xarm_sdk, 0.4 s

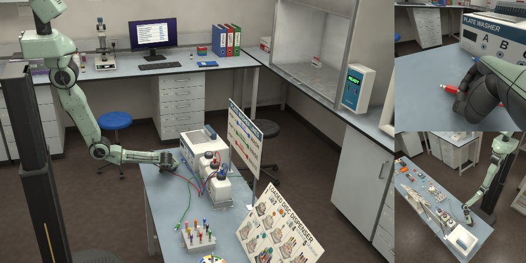R 539 126 -3, -29 41 -86, 82 57 0, 0, tips 23 45 127, 25 65 129, 8 51 86, -13 49 76. Base. Camera 175 -1668 1208, 27 85 -46, 95 -30 1
arm.set_servo_cartesian([538.8, 126.2, -3.0, -179.8, -30.1, 124.3])
arm.set_gripper_position(0)
arm.move_thumb(23.0, 45.1, 127.2)
arm.move_index(25.0, 64.8, 129.3)
arm.move_middle(8.3, 51.4, 85.8)
arm.move_ring(-13.4, 48.7, 76.0)
base.move(0.0, 0.0, 0.0)

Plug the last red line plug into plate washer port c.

arm.set_servo_cartesian([539.9, 125.3, 27.5, -179.6, -30.0, 121.2])
arm.move_thumb(23.5, 54.7, 123.6)
arm.move_index(26.8, 55.7, 125.3)
arm.move_middle(8.3, 51.7, 78.9)
arm.move_ring(-13.4, 49.7, 70.7)
base.move(-0.2, 0.0, 0.0)
